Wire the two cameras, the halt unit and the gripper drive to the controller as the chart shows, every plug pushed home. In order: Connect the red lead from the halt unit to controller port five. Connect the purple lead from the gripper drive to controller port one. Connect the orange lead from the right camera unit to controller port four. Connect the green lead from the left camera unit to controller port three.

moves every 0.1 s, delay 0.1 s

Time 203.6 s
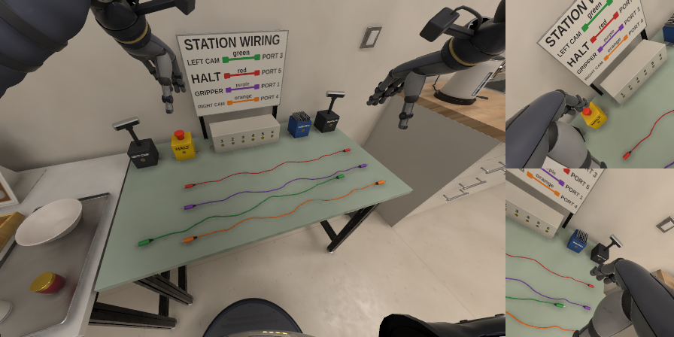C545 R581548353500600500492500600096t515488623i521606624m504606625r487607622l472604602e624510260 L452542358500600500508500400096t515512623i521394624m504394625r487393622l472396602e391529296

hold
B500500497
B500500489
B500500477
R502500499 B500500465
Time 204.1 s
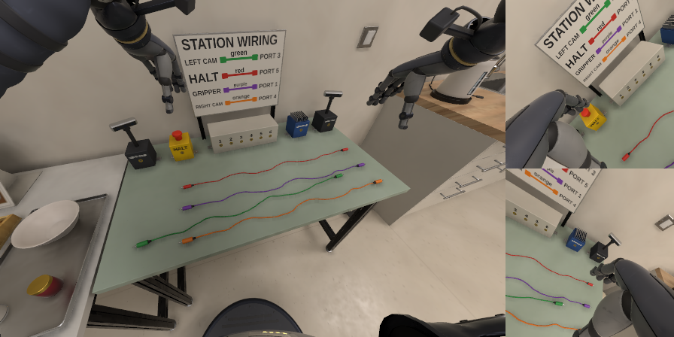C545 R581548353500600500492500600096t515488623i521606624m504606625r487607622l472604602e624510261 L452542358500600500508500400096t515512623i521394624m504394625r487393622l472396602e391529295

L502500500 B500500455
B500500446
L502499500 B500500437
B500500430
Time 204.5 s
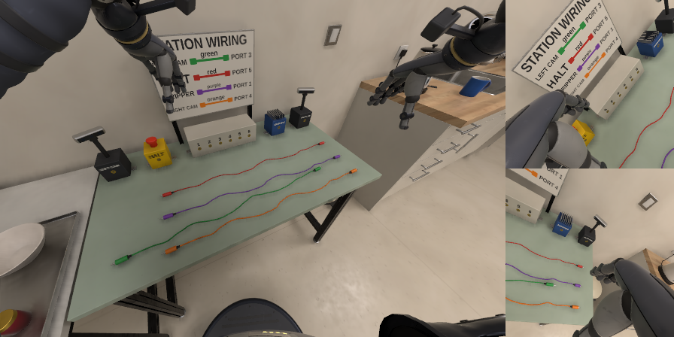C545 R581549353500600500492500600096t515488623i521606624m504606625r487607622l472604602e623510263 L452542358500600500508500400096t515512623i521394624m504394625r487393622l472396602e390529294

R501500499 B500500425
B500500422
B500500420
L500500500 B500500419
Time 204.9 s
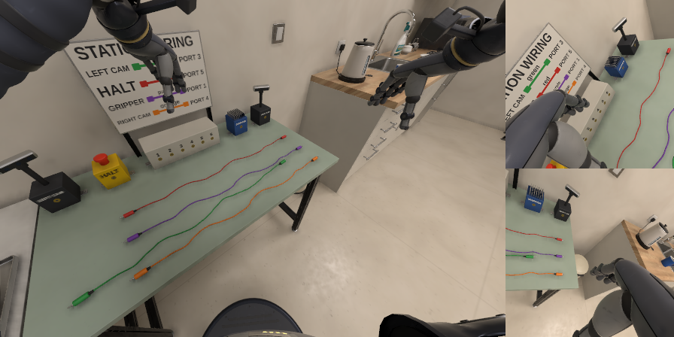C545 R581549353500600500492500600096t515488623i521606624m504606625r487607622l472604602e623511263 L453542358500600500508500400096t515512623i521394624m504394625r487393622l472396602e390529293

B500500420
B500500423
L500500499 B500500428
B500500435
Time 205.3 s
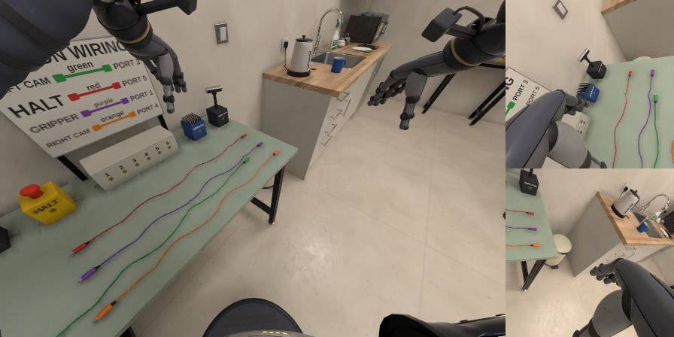C545 R581549353500600500492500600096t515488623i521606624m504606625r487607622l472604602e623511263 L453542359500600500508500400096t515512623i521394624m504394625r487393622l472396602e390529294

B500500442
B500500451
L498500500 B500500461
R498499501 B500500472
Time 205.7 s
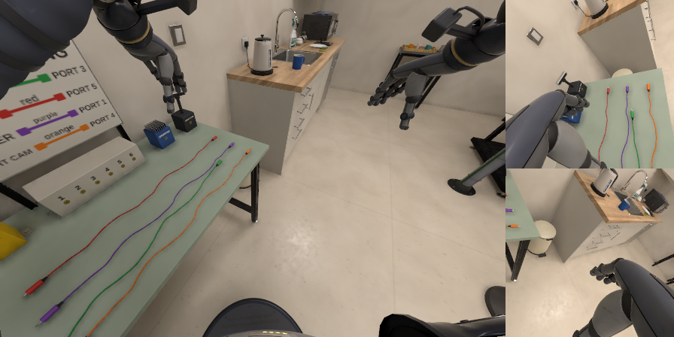C545 R581549353500600500492500600096t515488623i521606624m504606625r487607622l472604602e623511261 L453542358500600500508500400096t515512623i521394624m504394625r487393622l472396602e391529295

B500500483
L498500499 B502500494
R499500500 B509500500
B522500501
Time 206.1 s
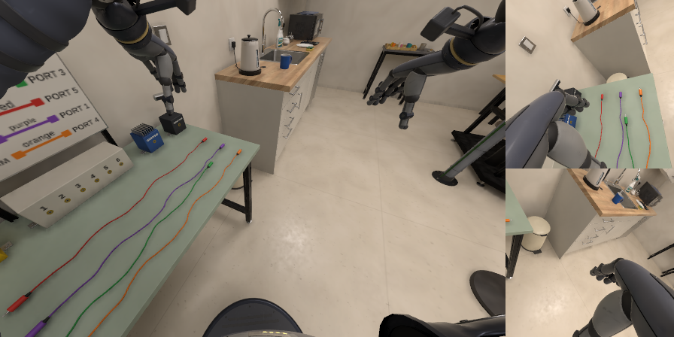C545 R581548353500600500492500600096t515488623i521606624m504606625r487607622l472604602e624510260 L452542358500600500508500400096t515512623i521394624m504394625r487393622l472396602e392529297

B537500500
B549500500
B557500500
B561500500
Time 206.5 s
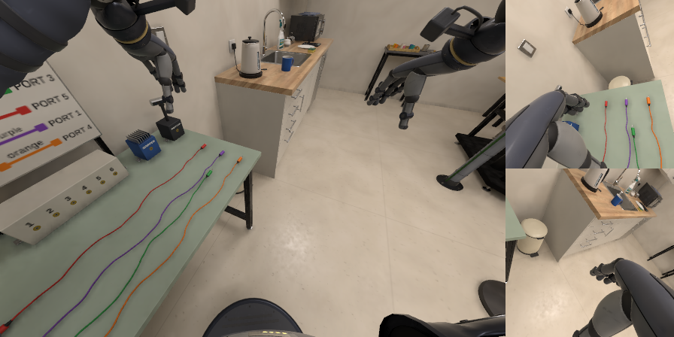C545 R581548353500600500492500600096t515488623i521606624m504606625r487607622l472604602e624510257 L452542358500600500508500400096t515512623i521394624m504394625r487393622l472396602e392529293

B562500500
B559500500
B553500500
B543500500
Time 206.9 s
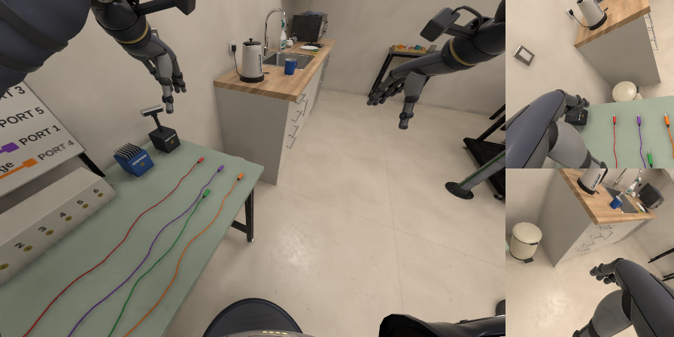C545 R581549353500600500492500600096t515488623i521606624m504606625r487607622l472604602e624510257 L452542358500600500508500400096t515512623i521394624m504394625r487393622l472396602e392529293

B531500500
B516500499
B505500502
B499500509
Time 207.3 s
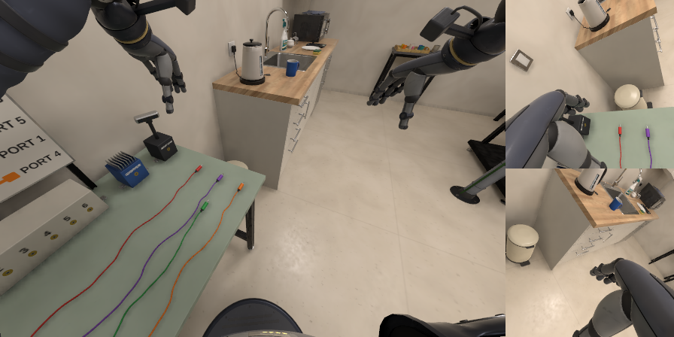C545 R581549353500600499492501600096t515488623i521606624m504606625r487607622l472604602e624510259 L452542358500600500508500400096t515512623i521394624m504394625r487393622l472396602e392529295

B499500520
R498500501 L498500501 B500500530
R497501503 B500500539
L497501501 B500500547
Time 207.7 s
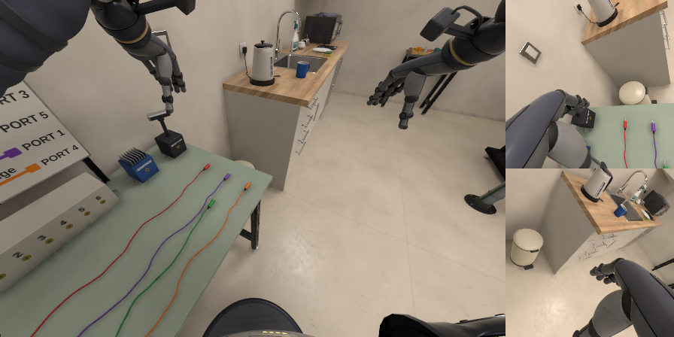C545 R580548353500600500492500600096t515488623i521606624m504606625r487607622l472604602e624510258 L452542358500600500508500400096t515512623i521394624m504394625r487393622l472396602e392529298

R499499499 B500500555
B500500562
R499500500 B500500568
B500500573
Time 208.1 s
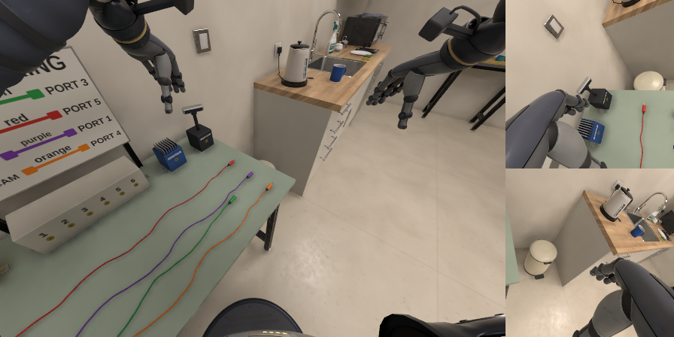C545 R580548353500600500492500600096t515488623i521606624m504606625r487607622l472604602e624510257 L452542358500600500508500400096t515512623i521394624m504394625r487393622l472396602e393529299

L499500500 B500500577
R499499500 B500500580
B500500582
B500500583
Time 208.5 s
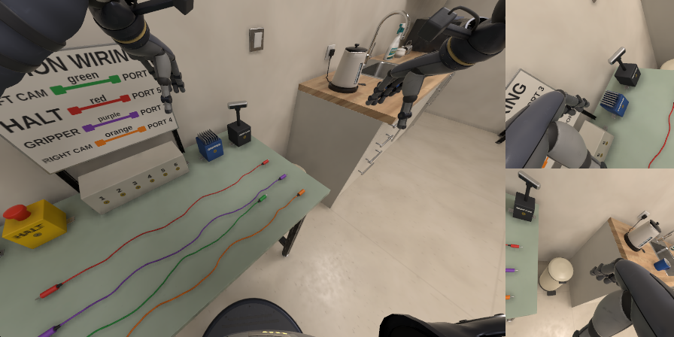C545 R580548353500600500492500600096t515488623i521606624m504606625r487607622l472604602e624510257 L452542358500600500508500400096t515512623i521394624m504394625r487393622l472396602e393529299

B500500583
B500500582
B500500579
B500500575
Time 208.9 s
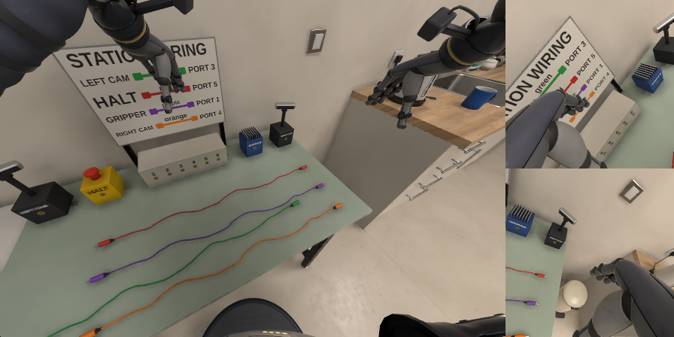C545 R580549353500600500492500600096t515488623i521606624m504606625r487607622l472604602e624510257 L452542358500600500508500400096t515512623i521394624m504394625r487393622l472396602e393529299

B500500569
R501500499 B500500563
B500500556
L501500500 B500500549
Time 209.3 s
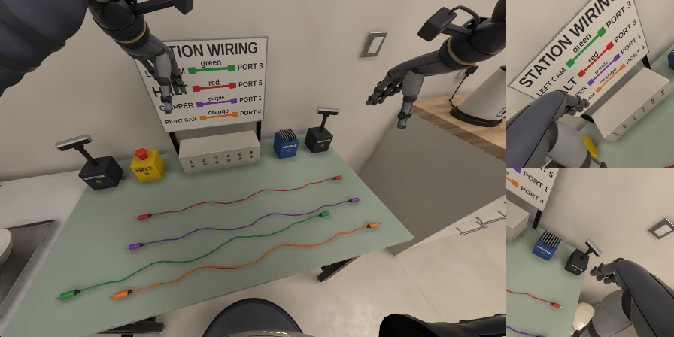C545 R580548353500600500492500600096t515488623i521606624m504606625r487607622l472604602e624510258 L452542358500600500508500400096t515512623i521394624m504394625r487393622l472396602e393529298

B500500541
R501500499 L501500500 B500500532
B500500522
B500500512
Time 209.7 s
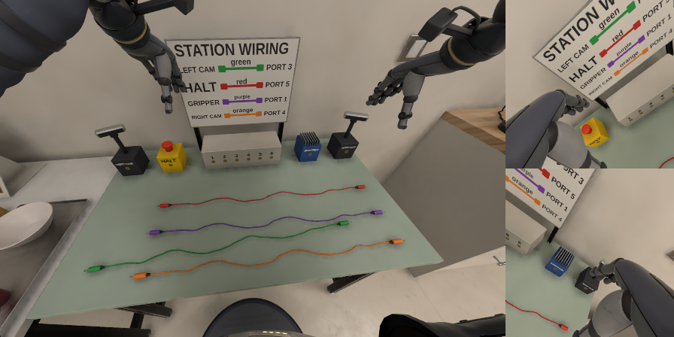C545 R580548353500600500492500600096t515488623i521606624m504606625r487607622l472604602e624510259 L452542358500600500508500400096t515512623i521394624m504394625r487393622l472396602e392529297

R502500499 L502500500
hold
hold
hold
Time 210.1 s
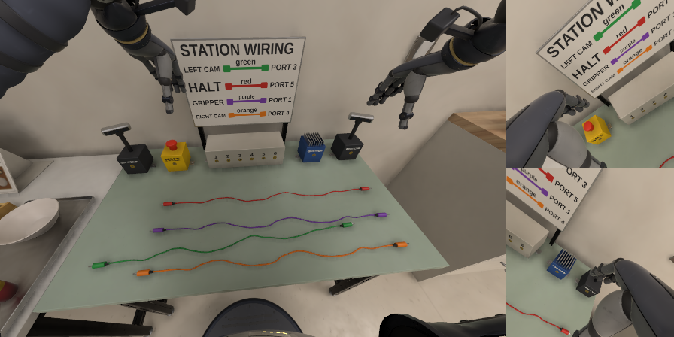C545 R581549353500600500492500600096t515488623i521606624m504606625r487607622l472604602e624510260 L452542358500600500508500400096t515512623i521394624m504394625r487393622l472396602e391529296

hold
R500498500 L500499500
R500494500e500494500 L500494500e500494500
R500487500e500486500 L500486500e500487500
R500480499e500480500 L500479499e500480500
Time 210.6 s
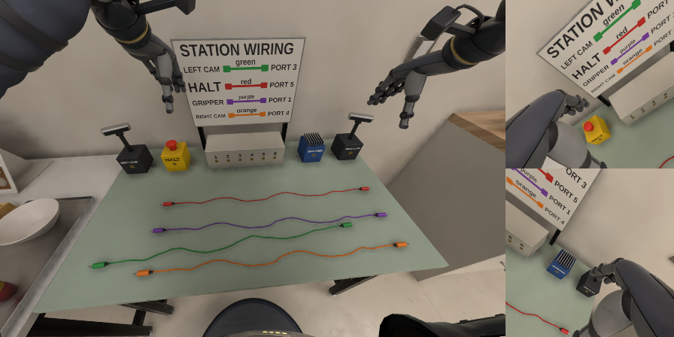C545 R581548353500600500492500600096t515488623i521606624m504606625r487607622l472604602e624510260 L452542358500600500508500400096t515512623i521394624m504394625r487393622l472396602e392529296

R500475499e499477500 L500475499e501477500
R500473500e499477500 L500474500e501476500
R500476500e499478500 L500477500e500478500
R500480500e500479500 L500480500e500480500
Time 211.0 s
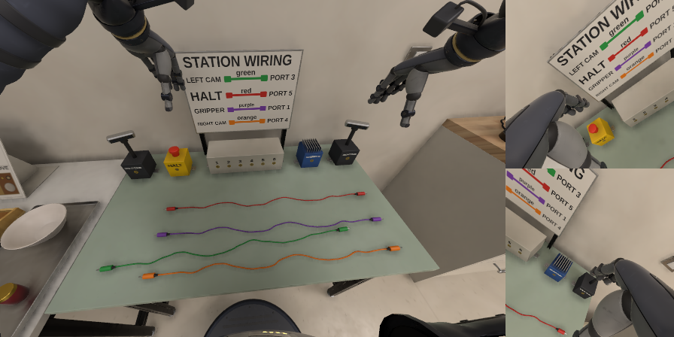C545 R581547353500600500492500600096t515488623i521606624m504606625r487607622l472604602e624510260 L452540358500600500508500400096t515512623i521394624m504394625r487393622l472396602e392528297

R500479500e500479500 L500479500e500479500
R500479500e500479500 L500478500e500479500
R500480500e500479500 L500479499e500479500
R500480500e500480500 L500481500e499480500
